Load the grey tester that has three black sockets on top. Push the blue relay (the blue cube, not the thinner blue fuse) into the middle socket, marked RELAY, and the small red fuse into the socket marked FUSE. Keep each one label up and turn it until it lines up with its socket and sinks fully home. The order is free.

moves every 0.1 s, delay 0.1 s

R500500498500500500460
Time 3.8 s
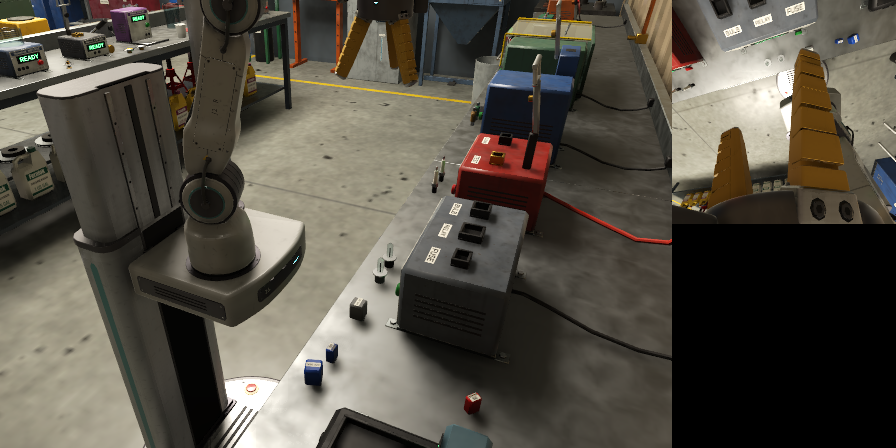C531 R519555452500600500458500409101e460525451

R498504492500503500460
R494510483500508500460
R488518472500511500500
R485526464500513500460
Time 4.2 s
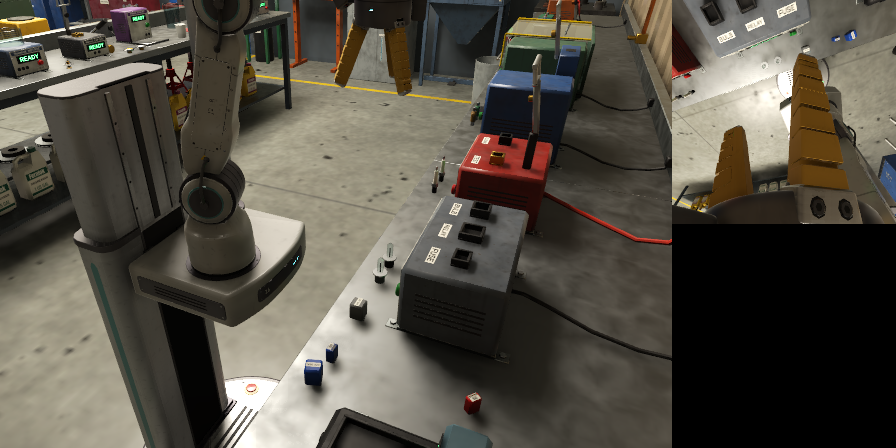C531 R516560445500600500449500414088e455524450

R484531461500515500460
R485534461500515500463
R486535462500515500500
R486536463500515500500
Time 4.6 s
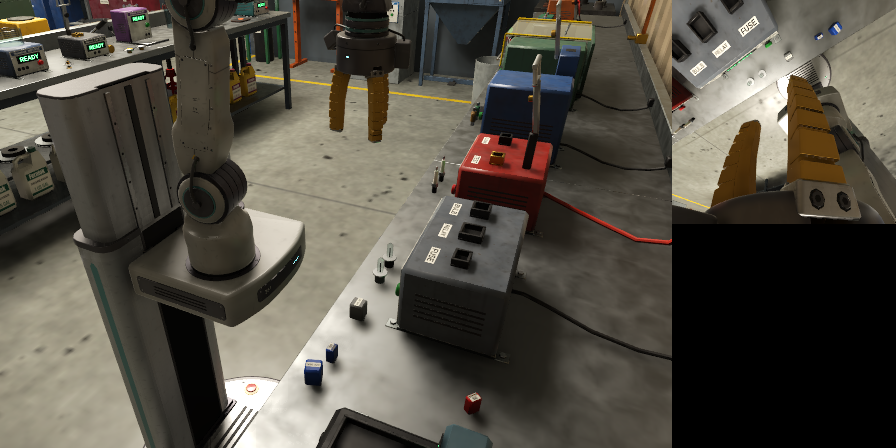C531 R509575428500600500431500428055e447523449

R486537464500515499500
R486538465500515499500
R487539466500515500500
R488540466500515500500
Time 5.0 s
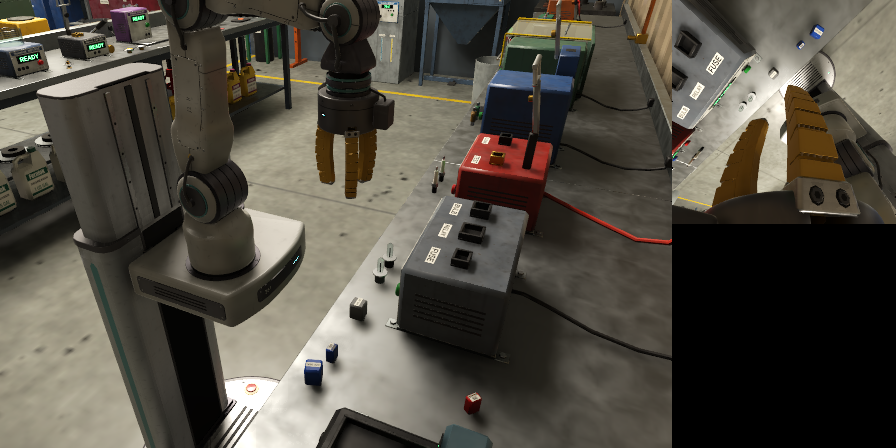C531 R503592413500600500416500446045e447523448

R488541467500515500500
R488541469500515500500
R489542470500515499500
R489544471499515499500
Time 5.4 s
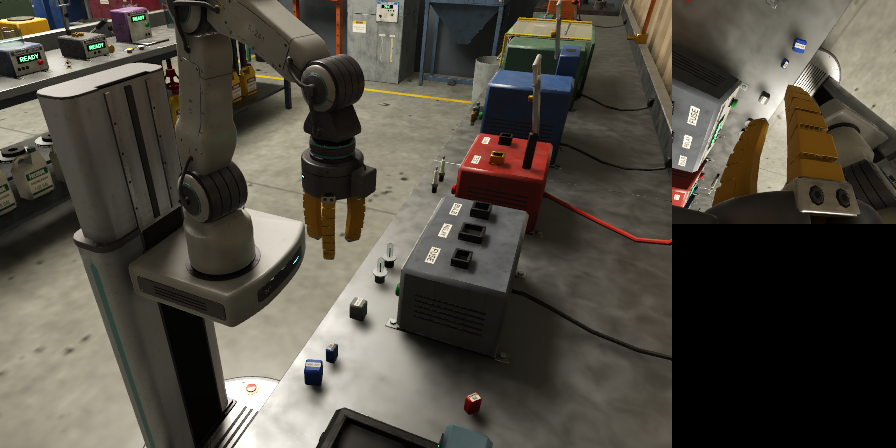C531 R497610400500600500406500466045e452525441

R490545472499515499500
R491545473500515500500
R492546476500515500500
R493546480499515500500
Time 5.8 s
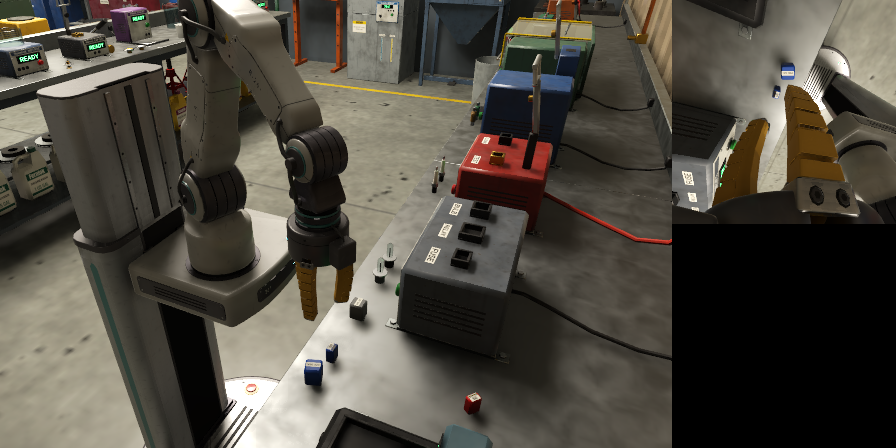C531 R492630388500600500401500489045e459528429

R495540486499514500500
R498533491499512500500
R499524495499508500500
R499514498500504500500
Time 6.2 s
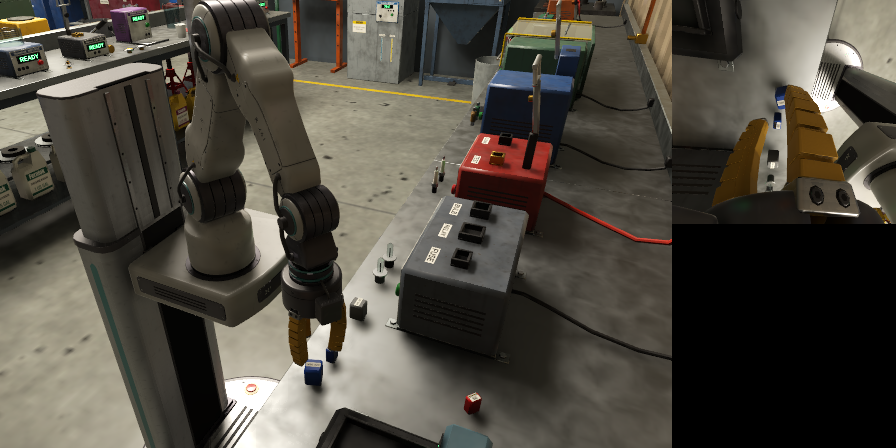C531 R491645384500600500400500507045e465534419

R500507500
hold
hold
R500501500
R500509500500501500500
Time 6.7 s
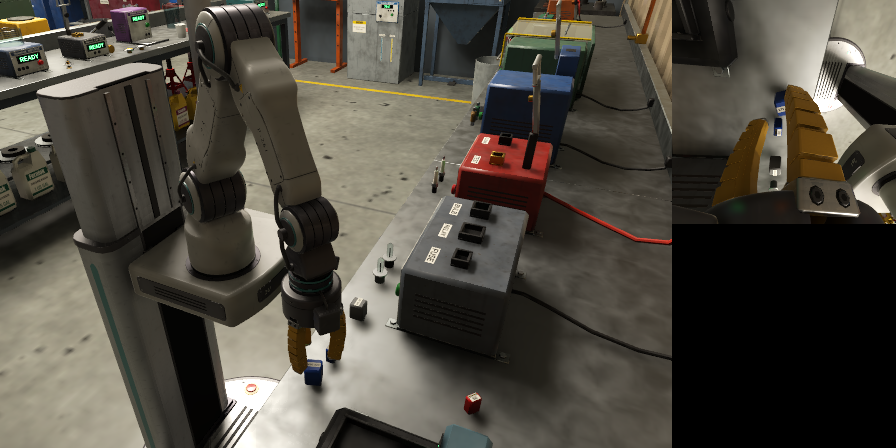C531 R491647384500600500400500508045e466534417

R500517500500502500500
R500520500
R500519499500501500469
R500514499
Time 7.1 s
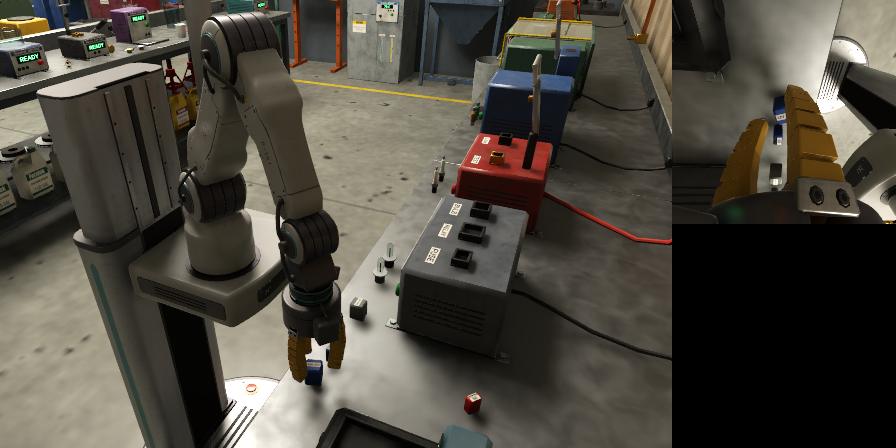C531 R491654384500600500400500510045e470538413

R500508500
hold
hold
hold
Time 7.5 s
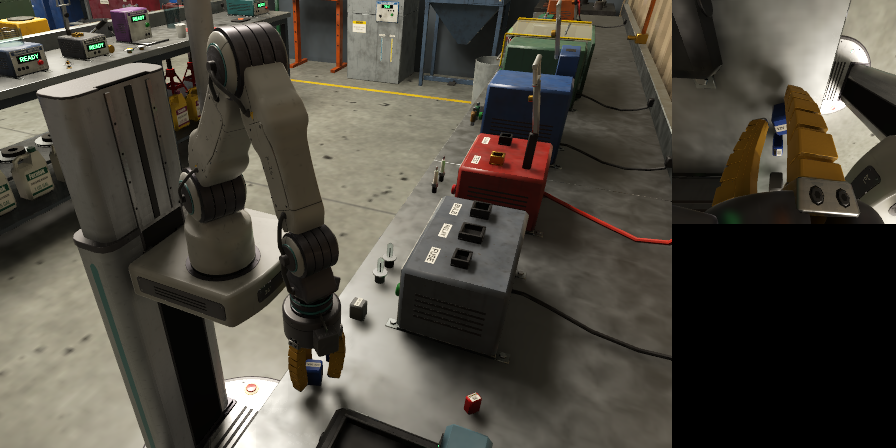C531 R491657384500600500401500510039e470539411

hold
hold
hold
hold
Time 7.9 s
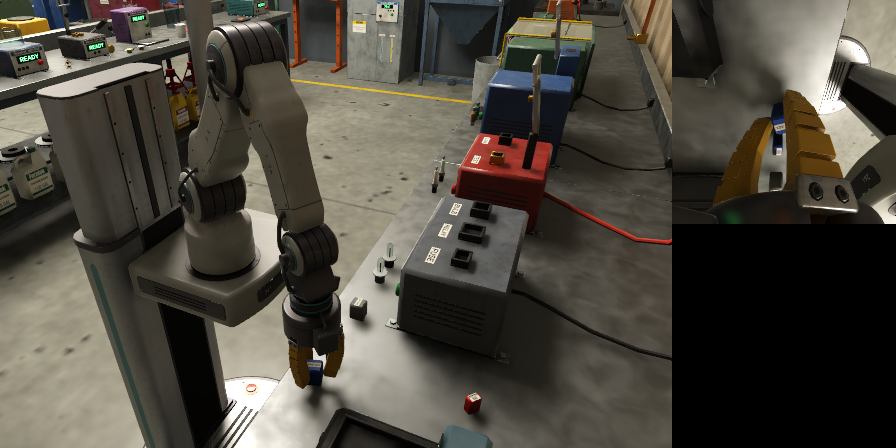C531 R491657384500600500401500510031e470539412

hold
hold
hold
R501489500
R502476501500499500500
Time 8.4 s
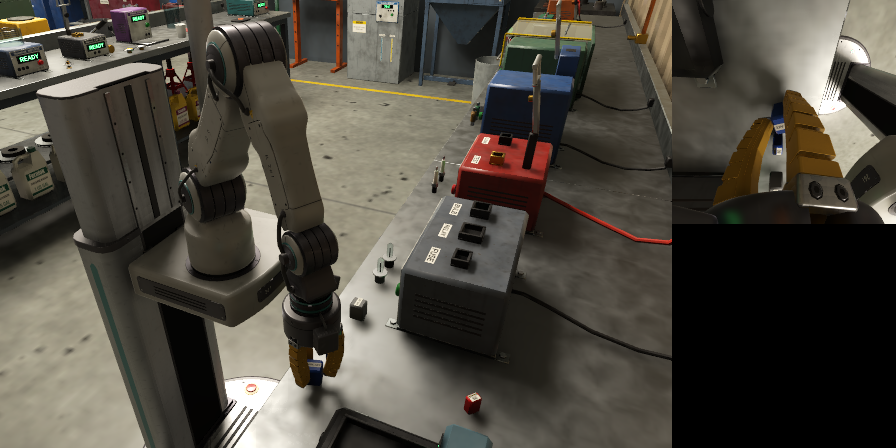C531 R491655384500600500401500510030e469538413

R506462504500495500500
R510454507500490500500
R515453511500486500500
R520456514500484500500
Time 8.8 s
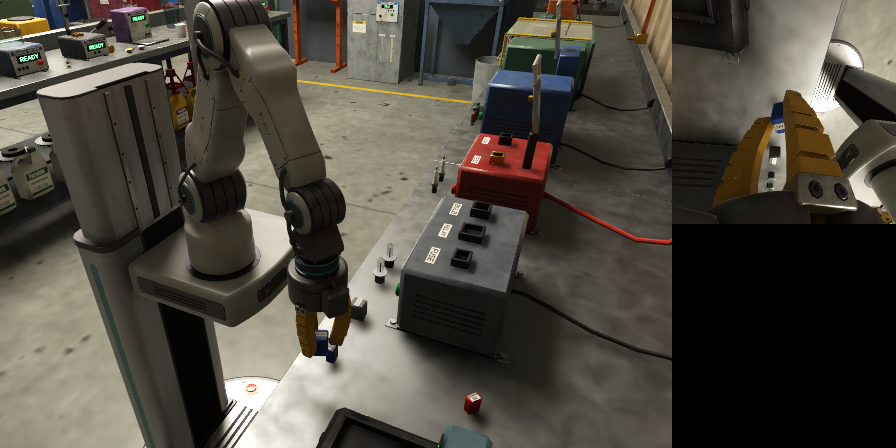C531 R495636387500600500400500497030e463531425

R526460518500483500500
R530464521501483501500
R533469523501483501500
R536474524500483500500
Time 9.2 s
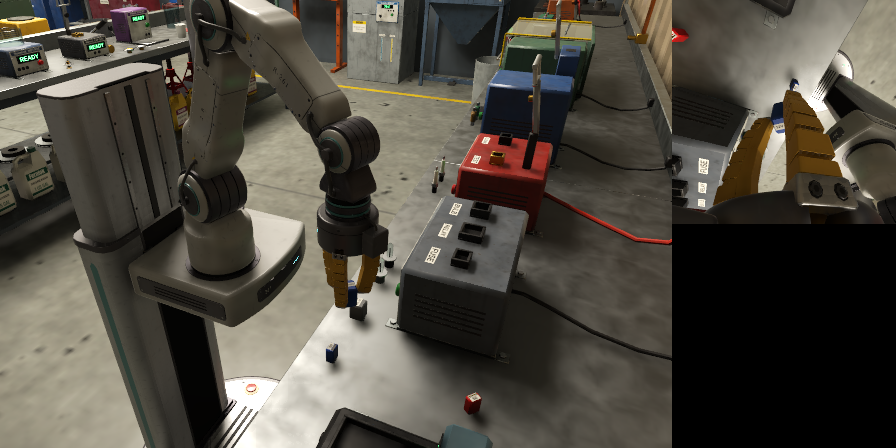C531 R508620397500600500404500471030e462528434

R538479526500483500500
R539482527500483500500
R540486528500484500500
R541489528500484500500
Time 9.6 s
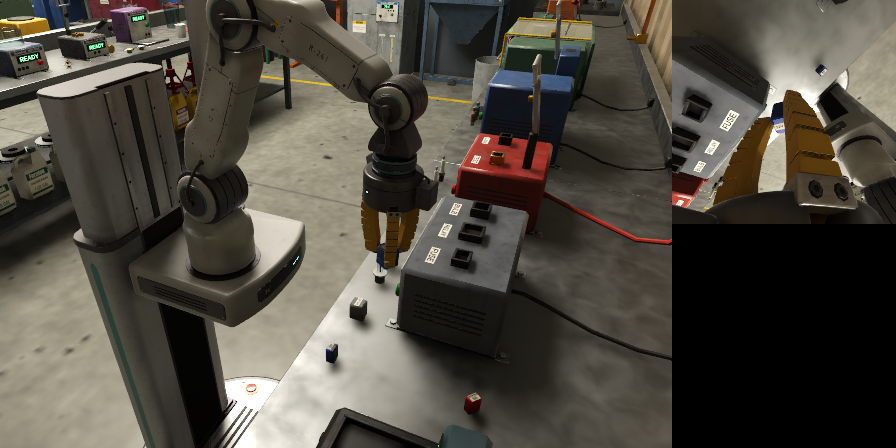C531 R525611409500600500415500447030e469529437

R542492529500483500500
R542494529500483500500
R541497529500483499500
R541499529500483499500
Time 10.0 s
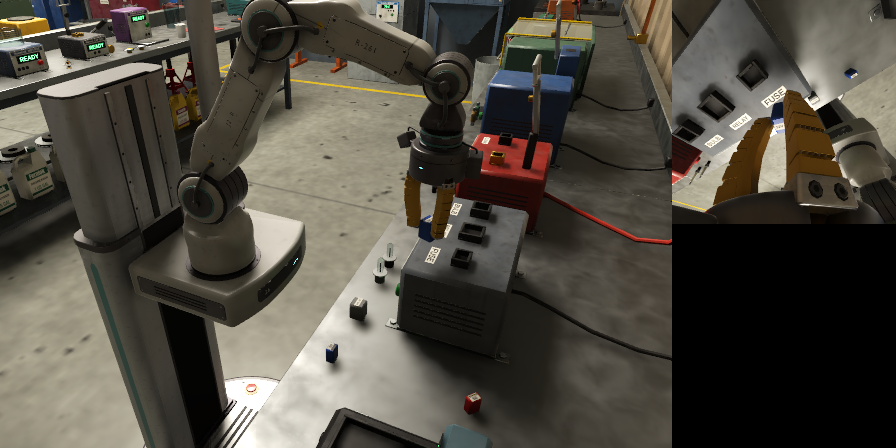C531 R544608422500600500432500427030e481534440

R540502527500483500500
R537505525500484500500
R530507521500486499500
R523508516500488499500
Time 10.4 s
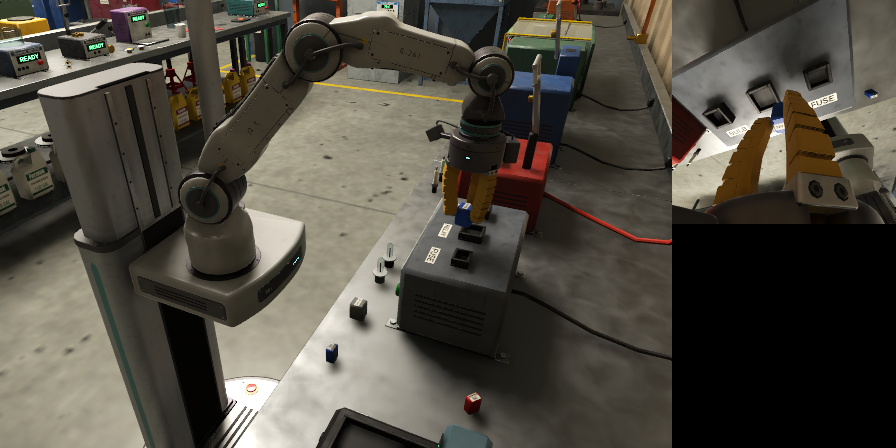C531 R560610434499600500452500412030e495543443

R513507509500493499500
R506506503500497500500
R501503500
hold
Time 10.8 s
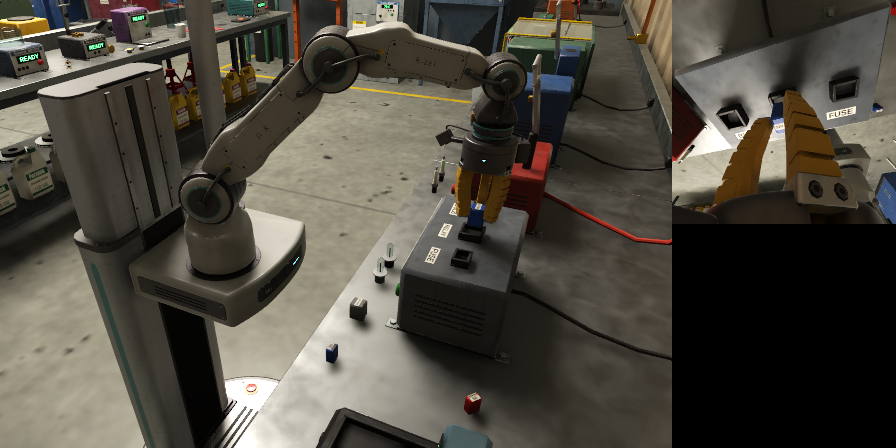C531 R564613437499600500458500409030e499546444

hold
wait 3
R499499498
hold
R499499498
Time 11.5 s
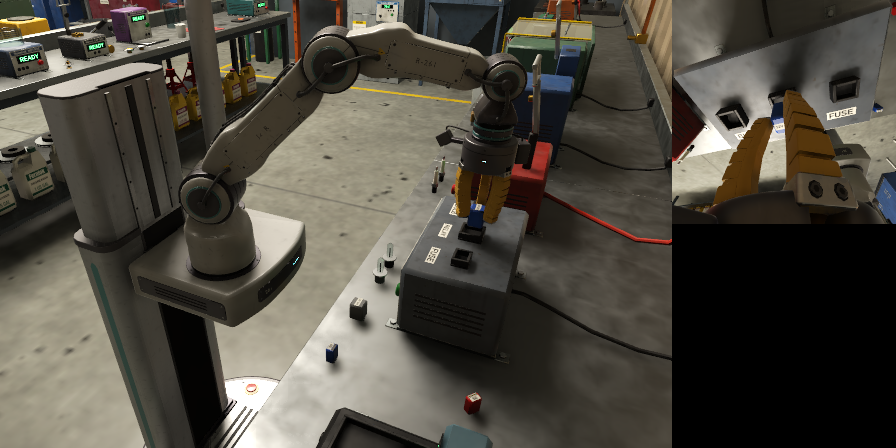C531 R564612436500600500458500409030e498546444

hold
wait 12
R499502499
R498504500500501499500
R498505500
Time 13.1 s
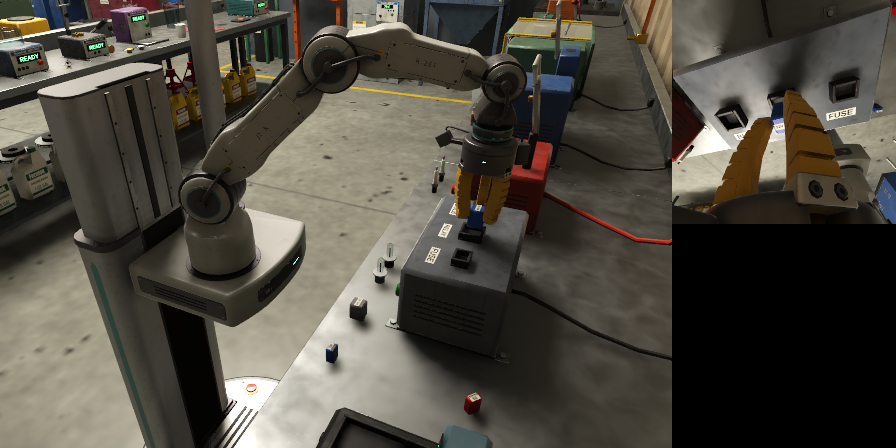C531 R564613436500600500457500410030e498546444

R498505500
R499506499
R500505499
R500505499
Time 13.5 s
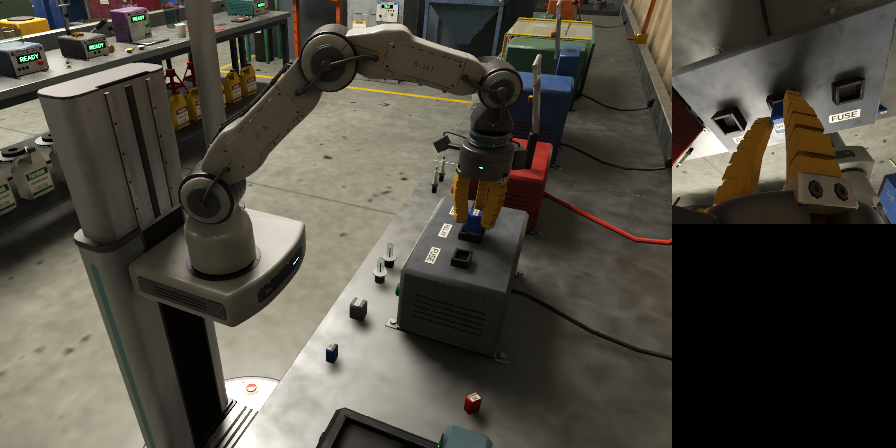C531 R563615437500600500457500410030e498546444

R500506499500500500510
R500504499
R500501499
hold
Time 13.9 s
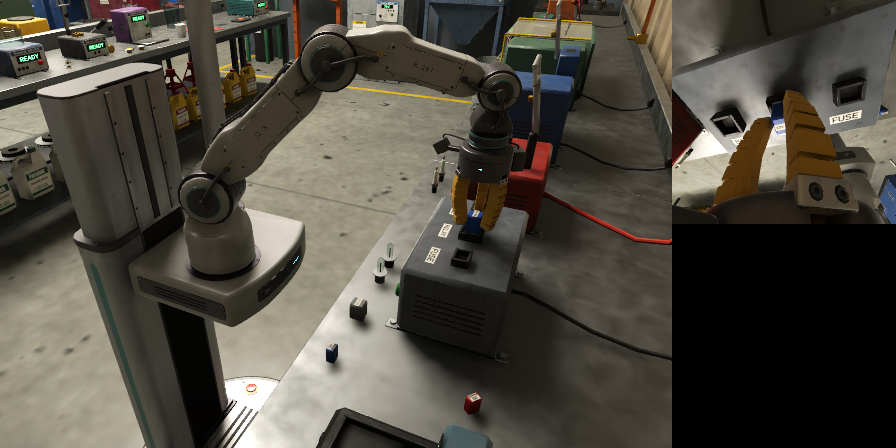C531 R564616437500600500457500410039e498546444

hold
hold
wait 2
R499488498
R499479497500500500461
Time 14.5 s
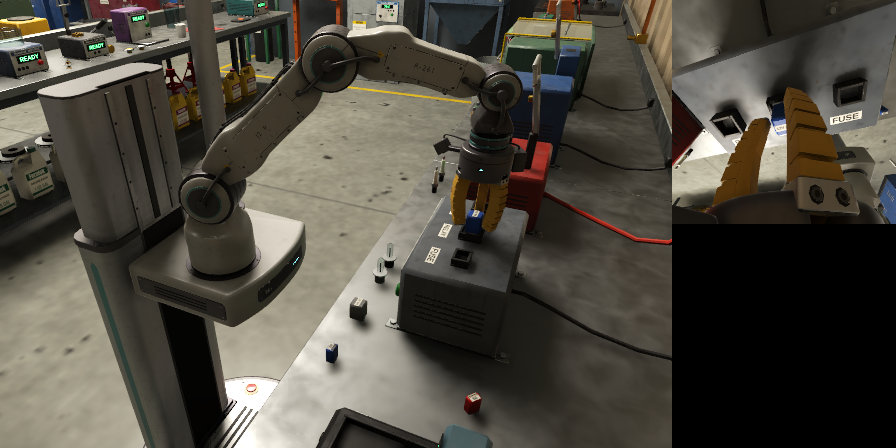C531 R564616437500600500457500410039e498546444

R499483498
R499493499
R499498499
hold
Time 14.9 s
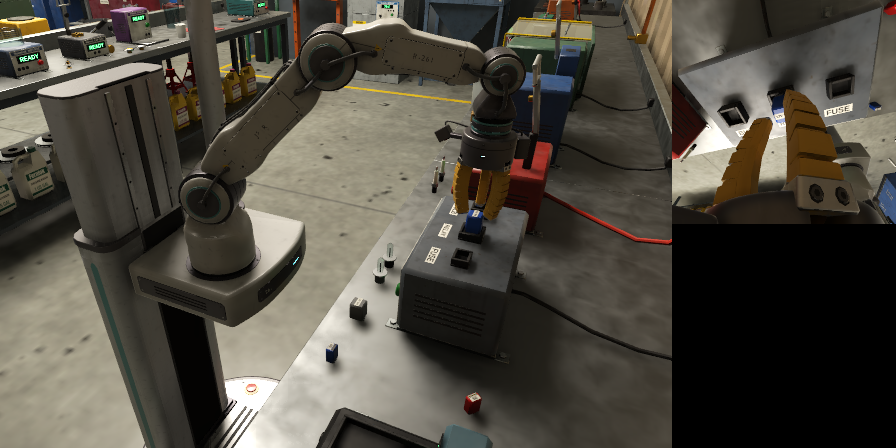C531 R563610436500600500457500410026e497545444

hold
hold
hold
hold
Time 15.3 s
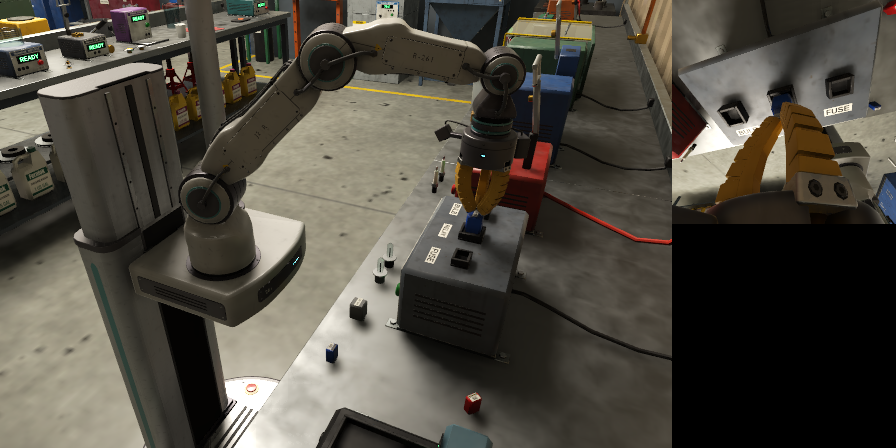C531 R563610436500600500457500410001e497545444

hold
hold
R500504499
R500509499
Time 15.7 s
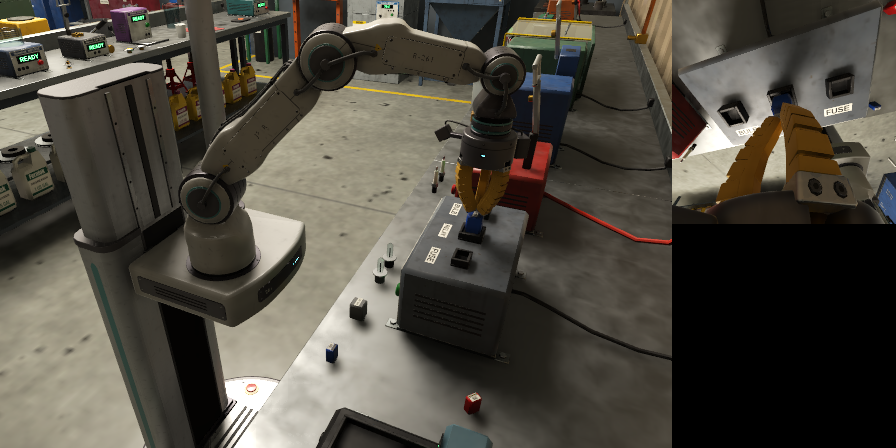C531 R563610436500600500457500410001e497545444

R499511499
R499511499
R499515499
R500517499
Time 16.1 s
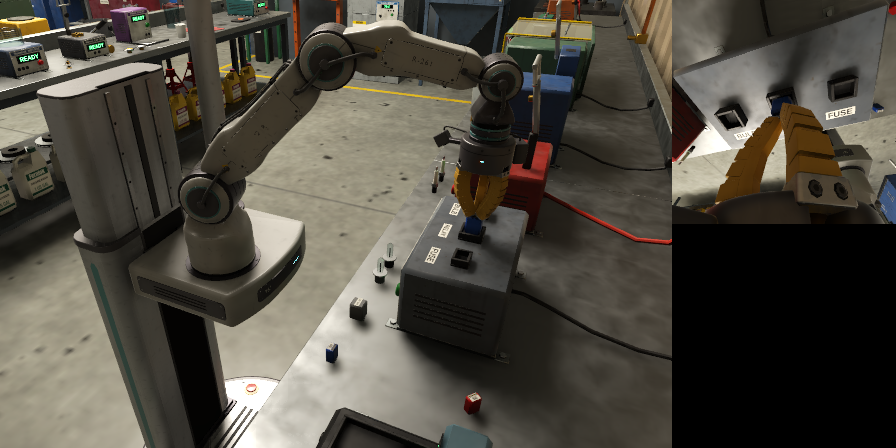C531 R563613436501600500457500410001e497545444

R500519499
R500520499
R500518499
hold
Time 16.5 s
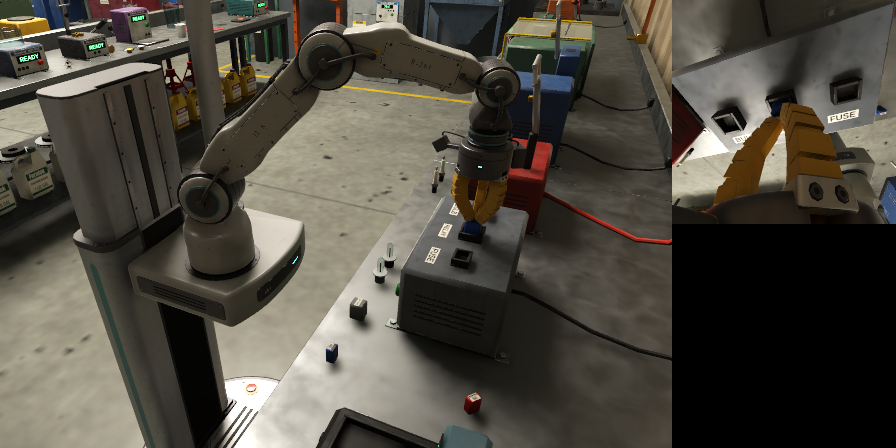C531 R563615436502600500457501410001e497545444

hold
R500504499
R500492496500501502525
R498483481500503501500
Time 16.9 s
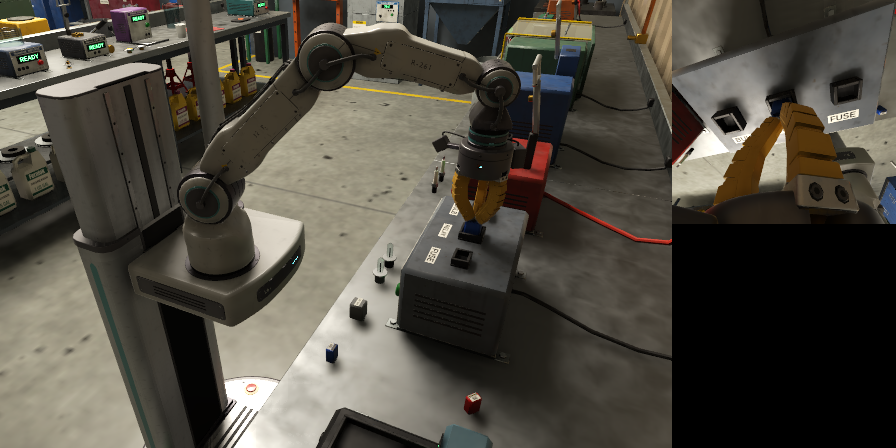C531 R563614436501600500457500410001e498546444

R495479463500506500500
R492487451500509500500
R492497447500511500500
R492504447500512500500
